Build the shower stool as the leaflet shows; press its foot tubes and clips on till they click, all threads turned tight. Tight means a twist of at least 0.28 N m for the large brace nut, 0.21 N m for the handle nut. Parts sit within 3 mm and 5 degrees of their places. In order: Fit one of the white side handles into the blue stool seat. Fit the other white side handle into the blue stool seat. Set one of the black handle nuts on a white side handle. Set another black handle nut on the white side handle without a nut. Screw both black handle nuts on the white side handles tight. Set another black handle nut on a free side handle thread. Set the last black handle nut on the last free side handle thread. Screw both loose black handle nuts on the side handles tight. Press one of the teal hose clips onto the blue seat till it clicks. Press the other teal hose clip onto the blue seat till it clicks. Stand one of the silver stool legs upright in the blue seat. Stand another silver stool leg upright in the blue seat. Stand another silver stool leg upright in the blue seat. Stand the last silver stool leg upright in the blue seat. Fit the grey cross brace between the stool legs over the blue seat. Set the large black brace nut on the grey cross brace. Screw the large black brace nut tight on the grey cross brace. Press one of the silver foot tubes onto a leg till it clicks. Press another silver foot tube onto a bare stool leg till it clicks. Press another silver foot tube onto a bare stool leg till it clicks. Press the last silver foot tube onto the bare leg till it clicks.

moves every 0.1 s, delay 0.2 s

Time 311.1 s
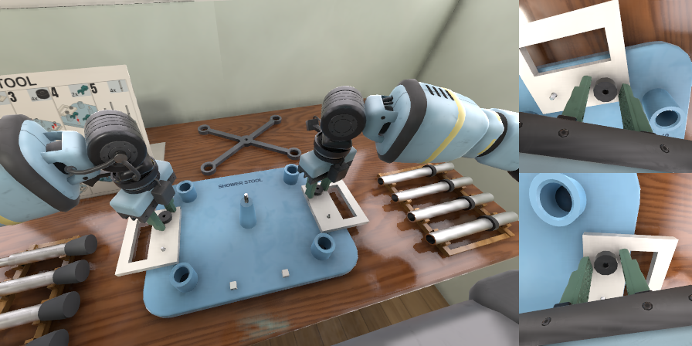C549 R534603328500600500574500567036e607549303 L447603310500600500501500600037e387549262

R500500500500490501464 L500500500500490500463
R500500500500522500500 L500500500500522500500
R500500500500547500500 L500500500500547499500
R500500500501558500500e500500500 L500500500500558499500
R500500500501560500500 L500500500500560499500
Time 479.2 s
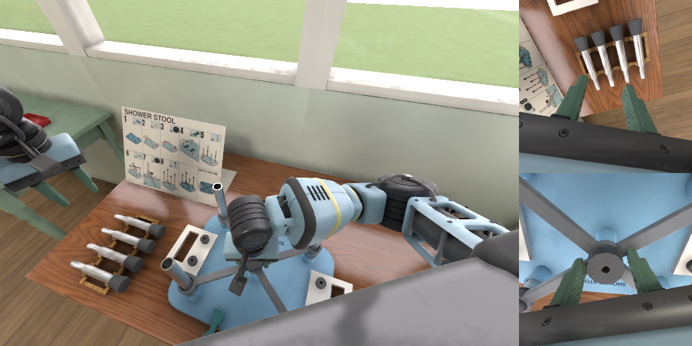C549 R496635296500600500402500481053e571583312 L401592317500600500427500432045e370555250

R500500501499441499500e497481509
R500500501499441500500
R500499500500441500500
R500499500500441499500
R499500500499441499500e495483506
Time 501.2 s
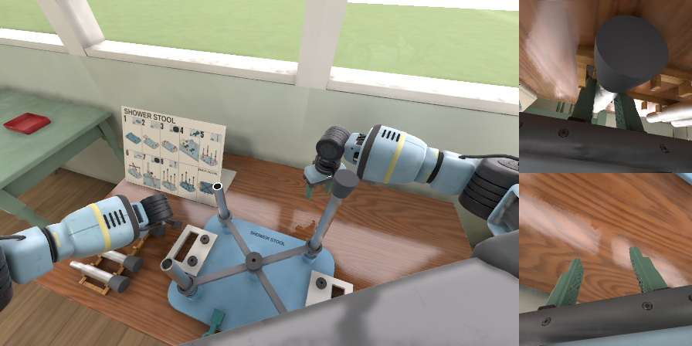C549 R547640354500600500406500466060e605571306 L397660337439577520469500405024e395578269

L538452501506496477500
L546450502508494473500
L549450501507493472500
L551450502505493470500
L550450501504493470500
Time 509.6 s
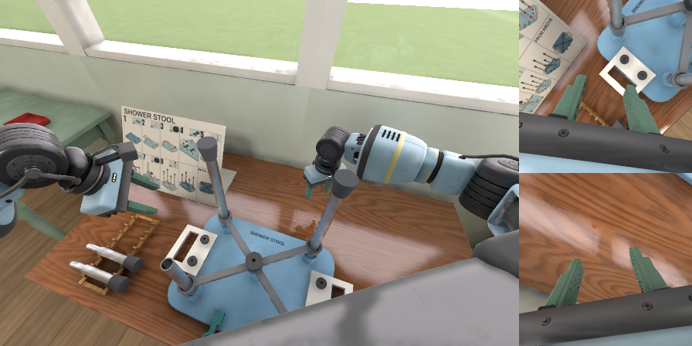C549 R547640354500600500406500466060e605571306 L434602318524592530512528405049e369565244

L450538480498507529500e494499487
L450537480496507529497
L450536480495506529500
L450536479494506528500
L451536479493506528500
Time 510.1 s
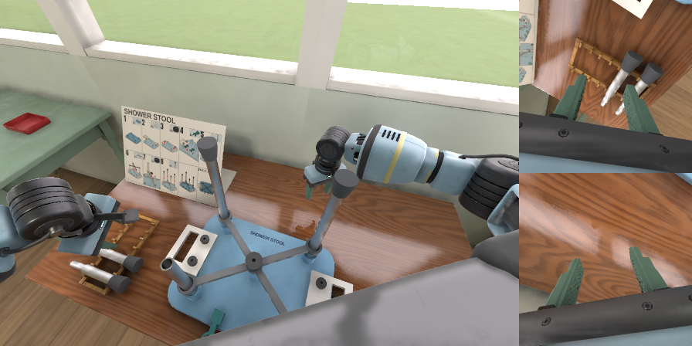C549 R547640354500600500406500466060e605571306 L407623307476593527484524404046e366566237

L453537480492505527500
L465536485493504520500
L481534492496502511500
L493525497499501505500
hold
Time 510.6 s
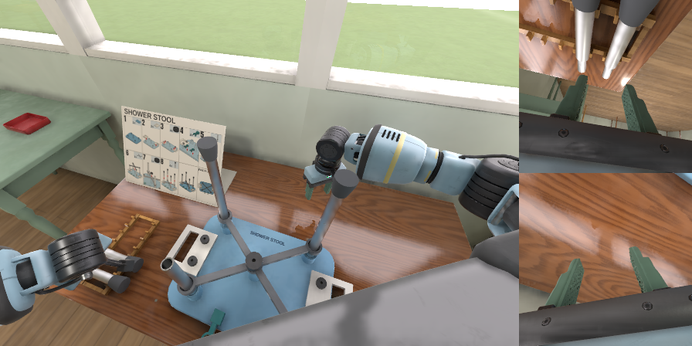C549 R547640354500600500406500466060e605571306 L384642297441578520469501405046e367572235

L501502500
hold
hold
L500509500
L500524500500499499500
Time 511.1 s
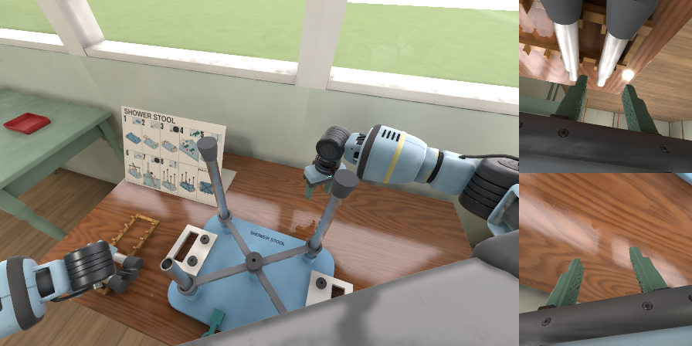C549 R547640354500600500406500466060e605571306 L384647297439576520469500405046e368574236

L500532500
L500529500500500500500
L500520500
L501509500
hold
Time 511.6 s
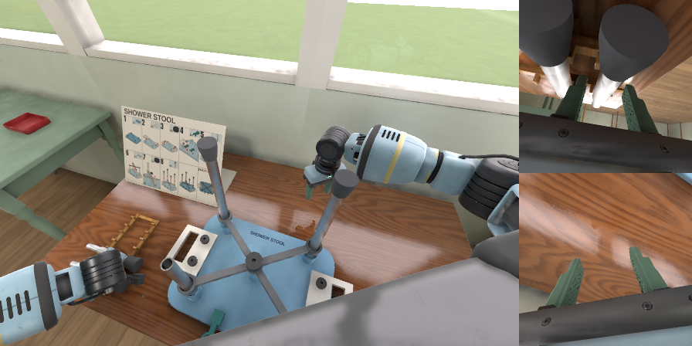C549 R547640354500600500406500466060e605571306 L384660297439577519470500405046e371580238

L500499500500500500460
L500500500500500500460
L500500500500500500460
L500500500500500500472
hold
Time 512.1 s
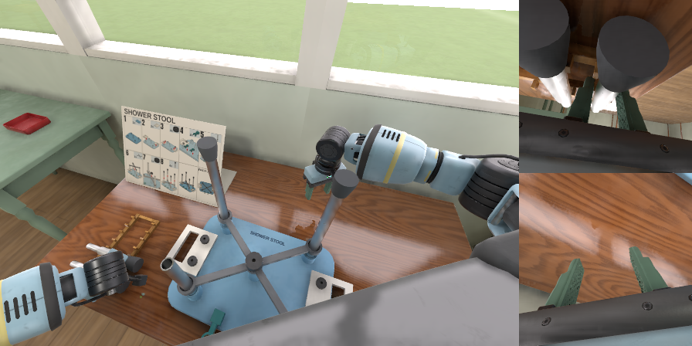C549 R547640354500600500406500466060e605571306 L384660297439577520470500405024e371580238

hold
L502482499500500499500
L506463499499500498500e490481497
L515451497498500495500e489476498
L526447494497501492500
L532445493497501491500
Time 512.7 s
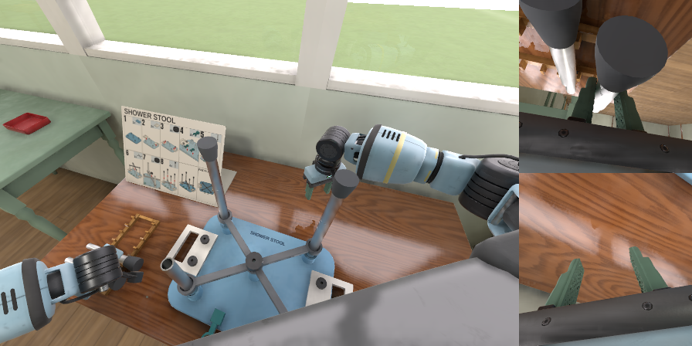C549 R547640354500600500406500466060e605571306 L387647296442579519469500405024e368574237

L534445493496501490500
L535446493496501489500
L535446492496501489500
L536446492496500489500e502478516
L538446492495500489500e503465521
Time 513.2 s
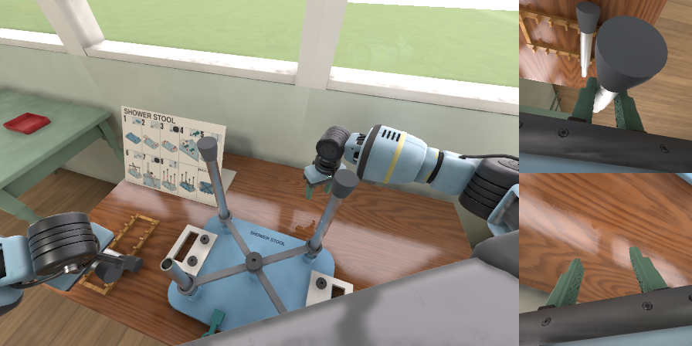C549 R547640354500600500406500466060e605571306 L405618292458590515467501406024e366564239

L540448492495501489500e505454523
L542450491495501488500e507452521
L547453489494501486500e511460521
L551457489494501484500e514472521
L557464488493501482500e516483523
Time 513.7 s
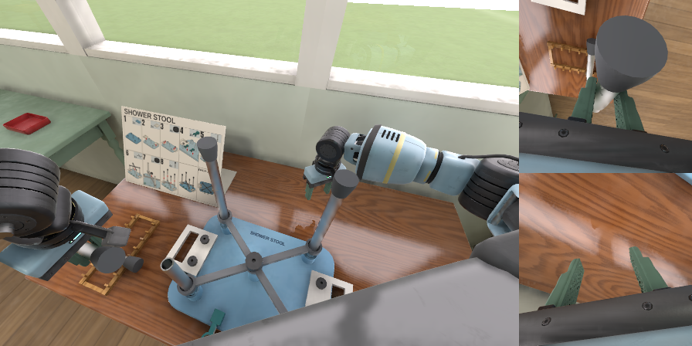C549 R547640354500600500406500466060e605571306 L426591287479597508465500406024e369543249

L561471486492502481500e520491526
L566481485492502481500e521497528
L569490485492501480500e522503528
L570495484491501479500e525510528
L570495484491502479500e527514528
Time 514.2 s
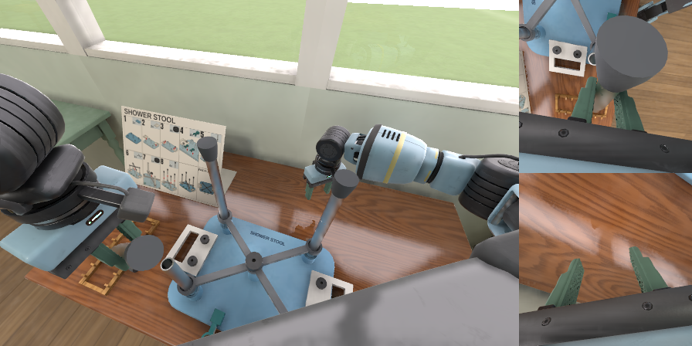C549 R547640354500600500406500466060e605571306 L459579280512599495462500407024e379538263

L570493485491502479500e528516527
L569491484491501479500
L569488484491501479500
L569486484490502479500
L569485485490502479500
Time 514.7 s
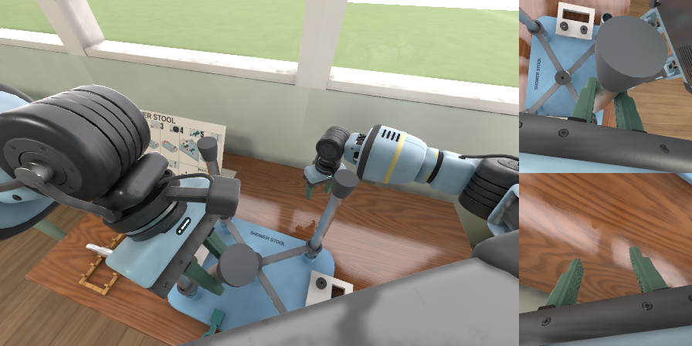C549 R547640354500600500406500466060e605571306 L495575271546587479459500409024e396546277

L565487486491501480500
L551498488493500484500
L534509492495500489500e519522504
L517509497497500494500
hold
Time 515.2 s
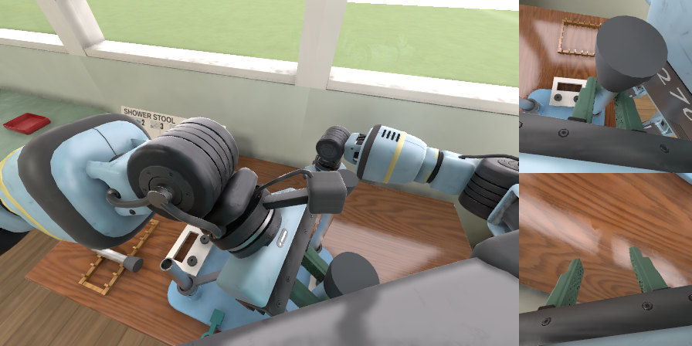C549 R547640354500600500406500466060e605571306 L523572264568566467456500410024e413559285

hold
hold
L504499504
L507499508
L506499507
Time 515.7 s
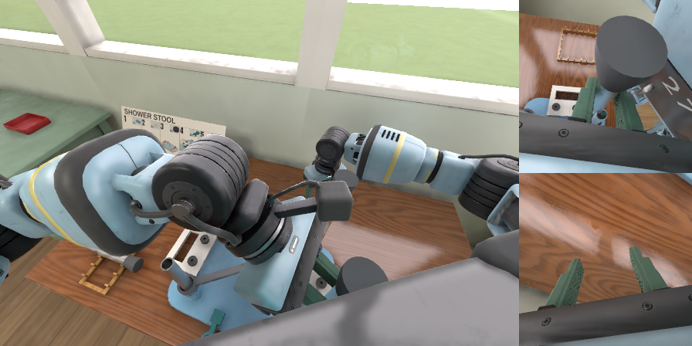C549 R547640354500600500406500466060e605571306 L525573265569564466456500410024e414560285

hold
hold
hold
L489503490
L480505482
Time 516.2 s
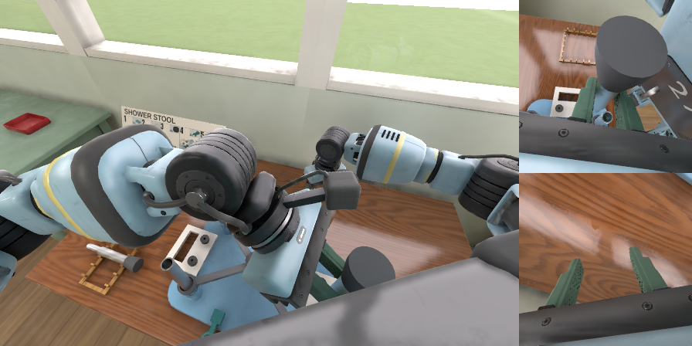C549 R547640354500600500406500466060e605571306 L527573267569564466456500410024e415560286

L484504486
hold
hold
hold
hold
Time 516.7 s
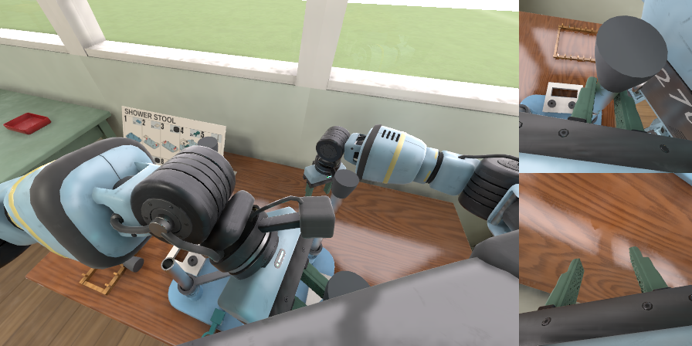C549 R547640354500600500406500466060e605571306 L521574262569564466456500410024e410561283

L499502500
L500505500
L500506500
L500506500
L500506500
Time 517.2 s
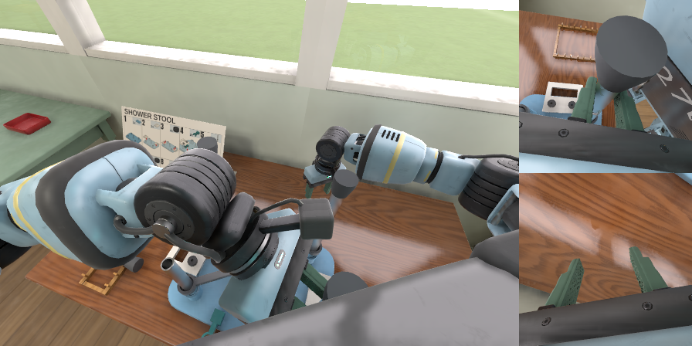C549 R547640354500600500406500466060e605571306 L521576262569564466456500410024e410562283

L500506500
L500505501
L500505501
L500505501
L500503500
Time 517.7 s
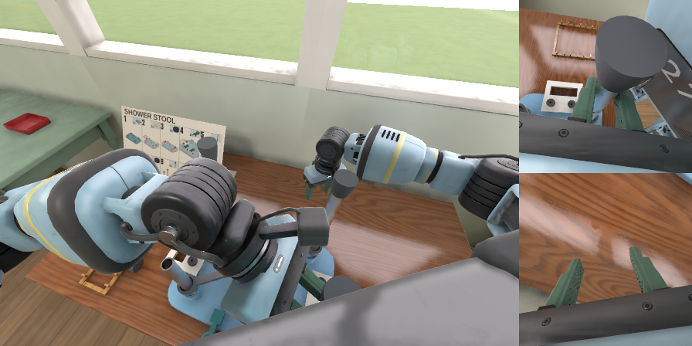C549 R547640354500600500406500466060e605571306 L521579262569564466456500410024e409564282

hold
hold
L500508501
L500517501
L500520501
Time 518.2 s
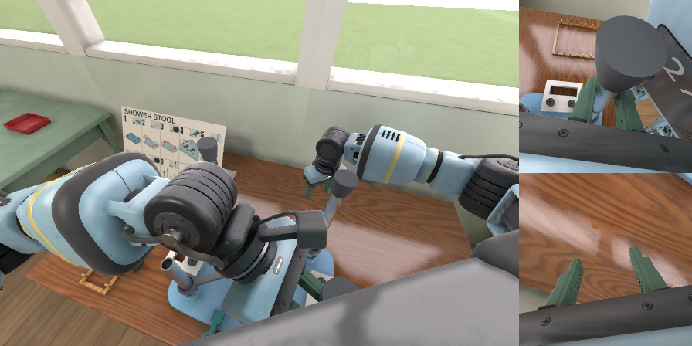C549 R547640354500600500406500466060e605571306 L521581262569564466456500410024e409565282

L500519500
L500516500
L500513500
L500511500
L500514500
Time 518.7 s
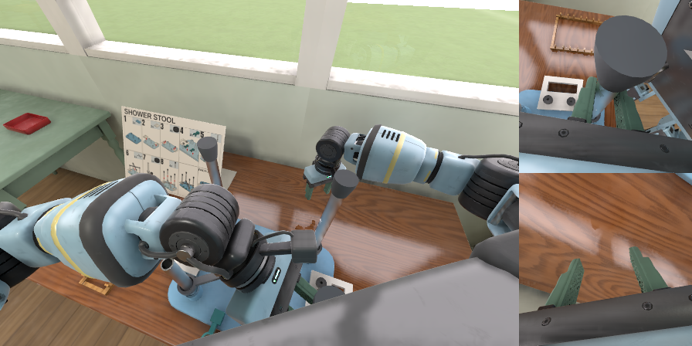C549 R547640354500600500406500466060e605571306 L521589262569564466456500410024e408571280

hold
hold
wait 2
L500506501
L500499500
L500498500
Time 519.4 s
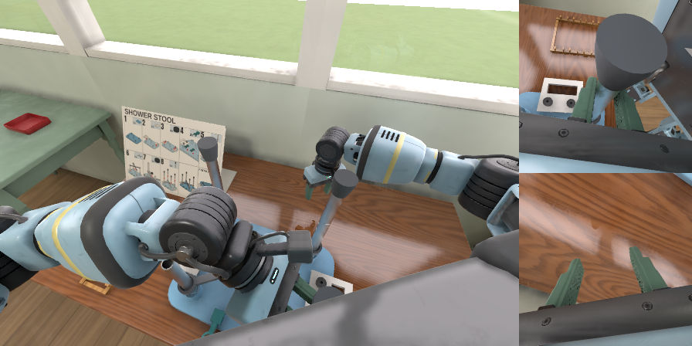C548 R547640354500600500406500466060e605571306 L521590262570562466456501410024e408572280

hold
hold
hold
hold
L500500500500500500500
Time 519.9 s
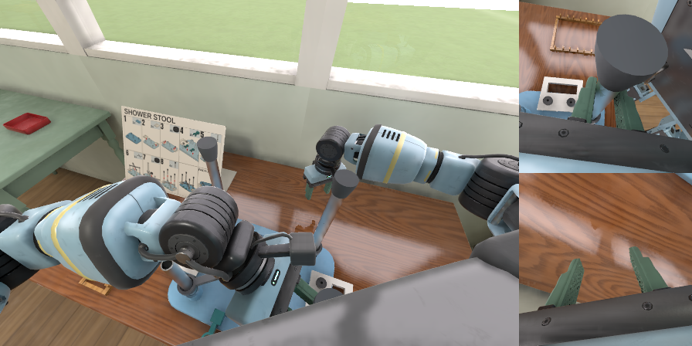C549 R547640354500600500406500466060e605571306 L521590262569563466456501410024e408571280

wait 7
L500500500500500500528
hold
hold
hold
hold
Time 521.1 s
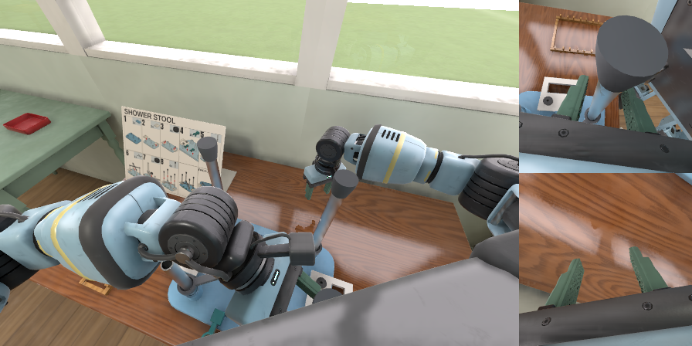C549 R547640354500600500406500466060e605571306 L521589262569563466456501410052e408571280

L494491503500500501500
L485477508500499501500
L471474514501499503500
L457481518504499508500
L448498521506499513500
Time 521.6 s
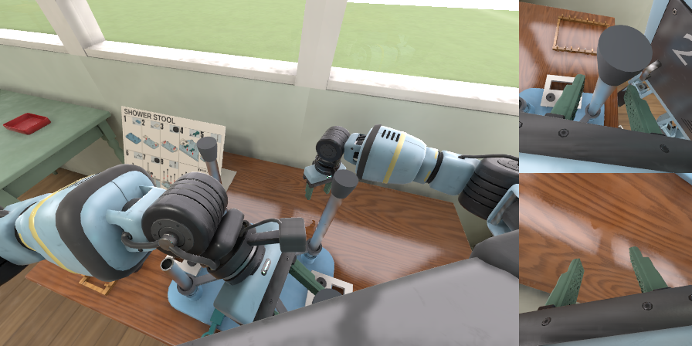C549 R547640354500600500406500466060e605571306 L515582265568565467457500410052e403566279

L445515521508499517500
L443525521509499519500
L441527521509498520500e472482481
L440524522509498520500e475482481
L439519523509498521497e479483482
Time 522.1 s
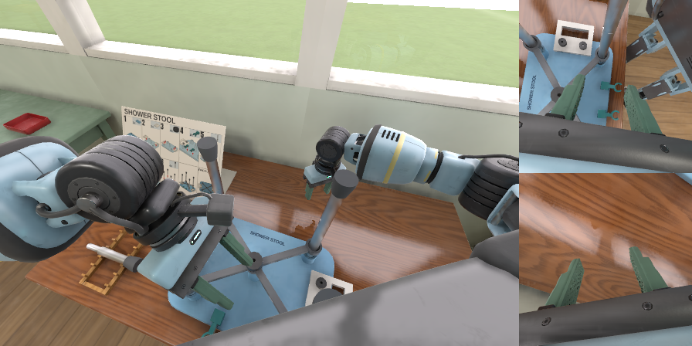C549 R547640354500600500406500466060e605571306 L485589276546586480459500409052e386556270

L438514523509498522500e481484482
L437511523509498522500e484484483
L437509523509499522500e484486483
L436508523509499522500e487489484
L438512523509498522500e488494485
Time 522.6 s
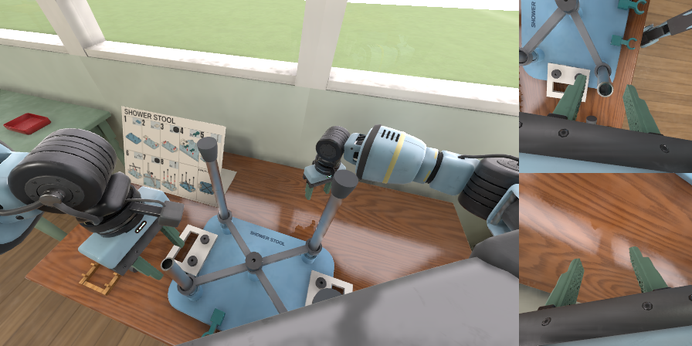C549 R547640354500600500406500466060e605571306 L452596288510599496463500407049e376548260

L440520522508498521497e491500487
L443527520507498520500e492505488
R500500500 L446533519507498519500
L451538518507499517500
L454542517506499516500
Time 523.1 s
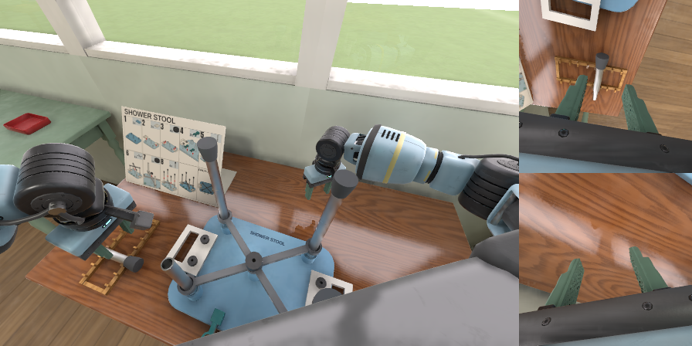C549 R547640354500600500406500466060e605571306 L421607299474596509466500406046e371549252

L456544516506499516500
L457546515506499516500
L459546514505499515500
L461546514505499514500
L471544511504500511500e508519507
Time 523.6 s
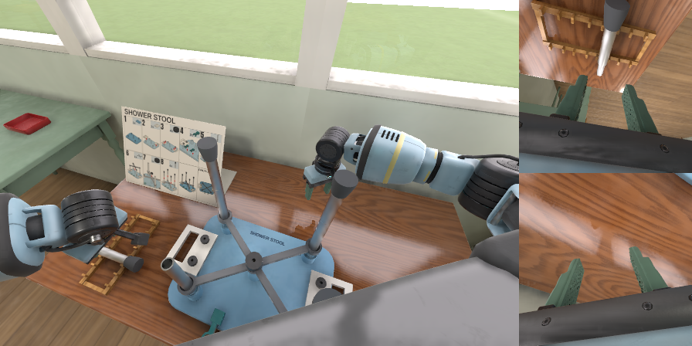C549 R547640354500600500406500466060e605571306 L397630307447583517469499405046e371558251

L485540506503500506500e509517507
L496528503
L499513501
hold
hold
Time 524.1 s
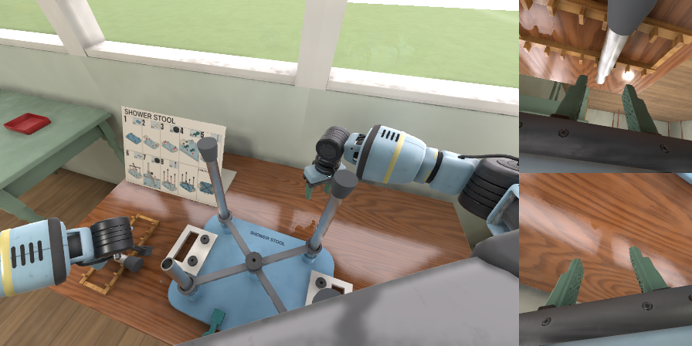C549 R547640354500600500406500466060e605571306 L388647310439577519470500405046e374566253

L501502500
L501510501
L500520501500501500500
L500524500
L500523500
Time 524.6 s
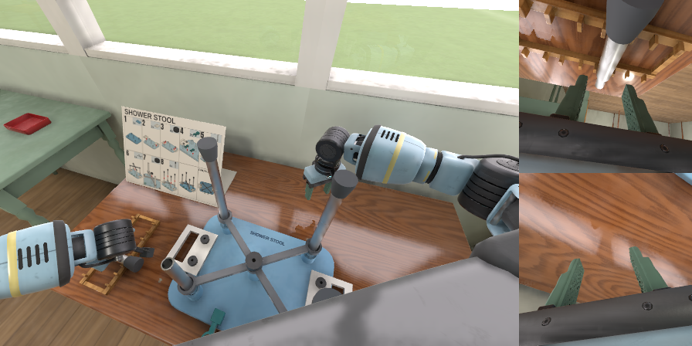C549 R547640354500600500406500466060e605571306 L388651310439577520469500405046e375568254

L500520500
L500516500
L500509500
hold
L500500500
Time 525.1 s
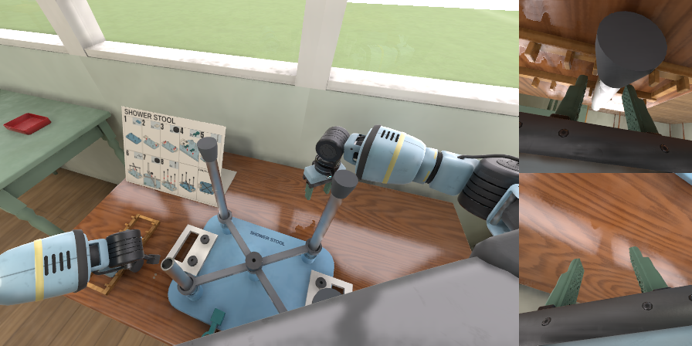C549 R547640354500600500406500466060e605571306 L388660310439577520469500405046e378573255

L500500500500500500460
L500500500500500500460
L500500500500500500461
hold
hold
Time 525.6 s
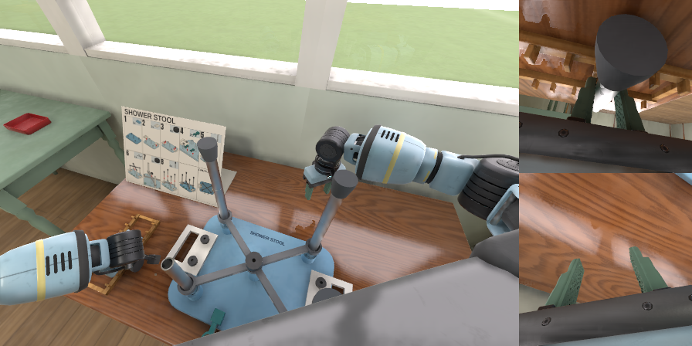C549 R547640354500600500406500466060e605571306 L388660310439577520469500405024e378573255

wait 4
L503482499
L507463498
L519451495499500498500
L532450490498500495500
L540450488496501490500
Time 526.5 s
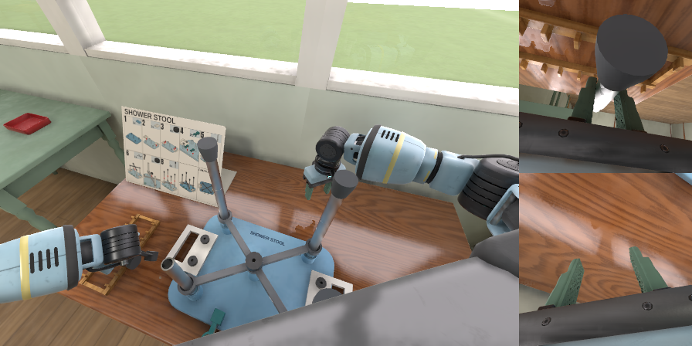C549 R547640354500600500406500466060e605571306 L392648309440578520469500405024e375567254

L543450487494501484500e493475499
L545451486493501480500
L545451485492502478500
L547450486490503475500
L547450486489502473500
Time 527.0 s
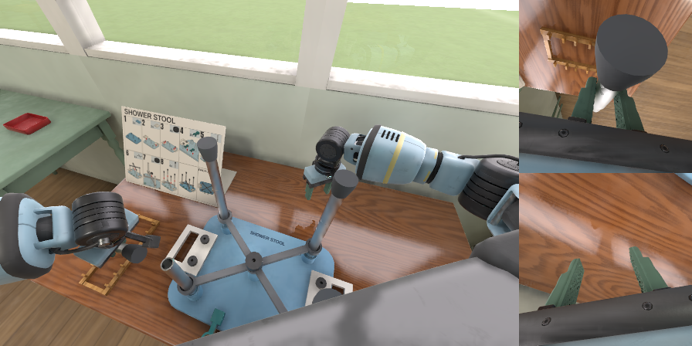C549 R547640354500600500406500466060e605571306 L415621302466593513466501406024e371555252

L548449485488502470500
L549448484487503468500e497487496
L549447485486503465500e499491498
L550445485484503463500
L550444484483504462500
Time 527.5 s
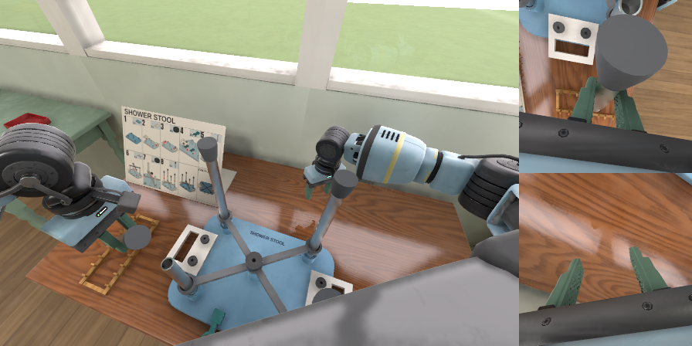C549 R547640354500600500406500466060e605571306 L440594294519598492461500408024e370548251

L547446485483504462500
L536465489485502469500
L524485493489501479500
L513497497495501489500
L505499499
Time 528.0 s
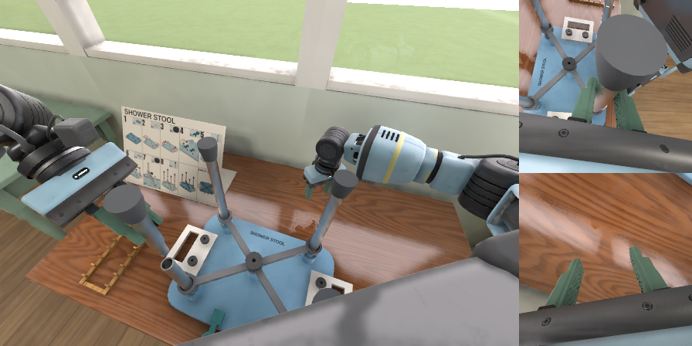C549 R547640354500600500406500466060e605571306 L460574287566567467456500410024e371554252

hold
hold
hold
L498501499
L496502498499500500500
L495502498
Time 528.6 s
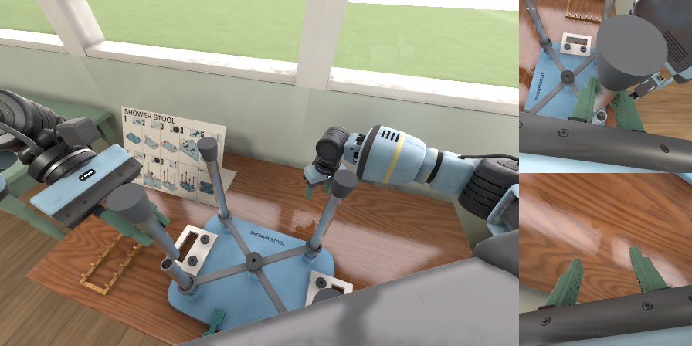C549 R547640354500600500406500466060e605571306 L461573287568565466455500410024e371555252

L495502498
L495502498
L495502497
L495502497
L495502498e496497495
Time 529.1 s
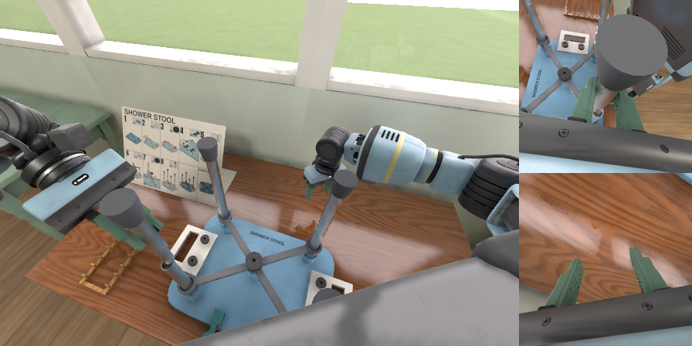C549 R547640354500600500406500466060e605571306 L459575285568564466455500411024e370556249

L496503499
L498504499
L499505499
L500506500
L500506500
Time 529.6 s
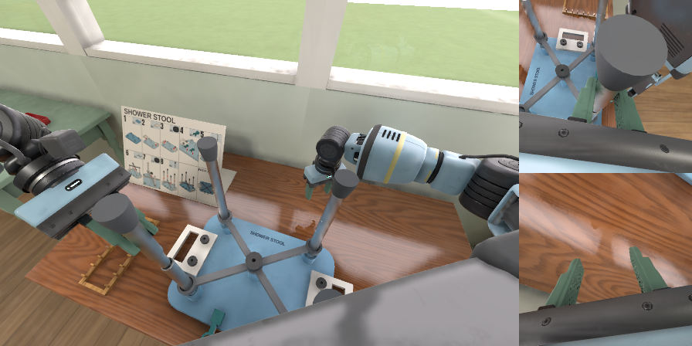C549 R547640354500600500406500466060e605571306 L457576284568564466455500411024e369555247

L500505500
L500505500
L500506500500500500500
L500507500
L500505500
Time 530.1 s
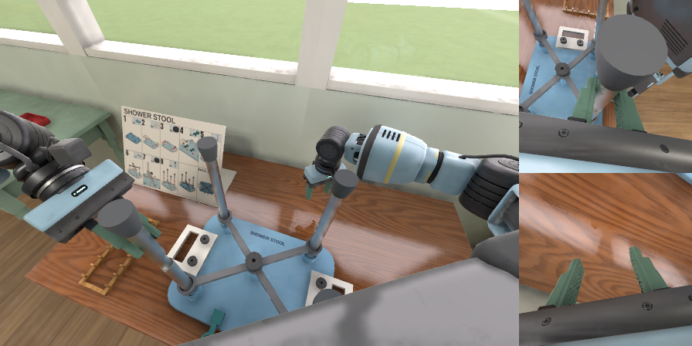C549 R547640354500600500406500466060e605571306 L457579284569564466455500410024e369557247

hold
hold
L500508500
L500517500
L500520500
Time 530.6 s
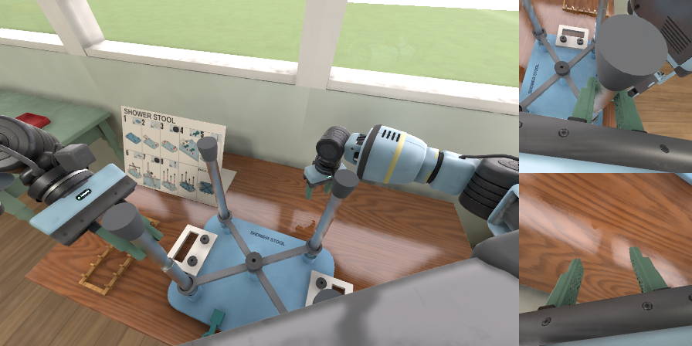C549 R547640354500600500406500466060e605571306 L457582284568564466455500410024e369558247

L500519500
L500516500
L500513500
L500513500
L500517500
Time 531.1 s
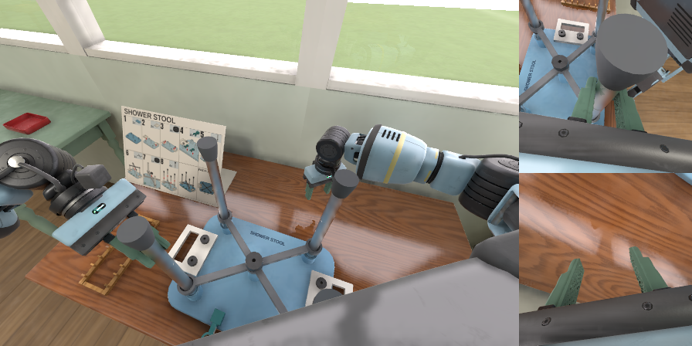C548 R547640354500600500406500466060e605571306 L457589285569564466455500410024e369562246

hold
L500516499
hold
hold
L500507499
L500500499
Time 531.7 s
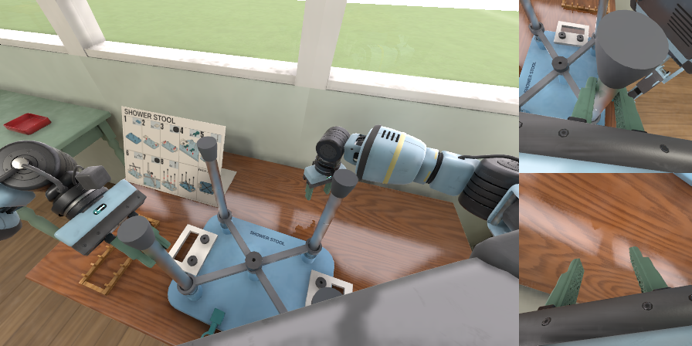C548 R547640354500600500406500466060e605571306 L457590285570562466455501411024e369563246

L500499499e500494501
Le500493501
hold
hold
hold
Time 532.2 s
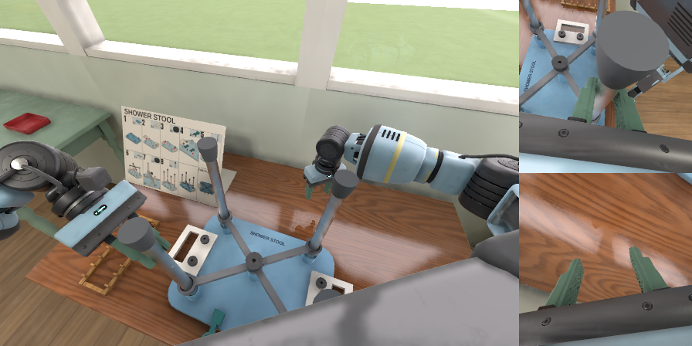C549 R547640354500600500406500466060e605571306 L457590284569563466455501411024e369561246

L500499500500500501528
hold
hold
hold
L498498501
L492488504
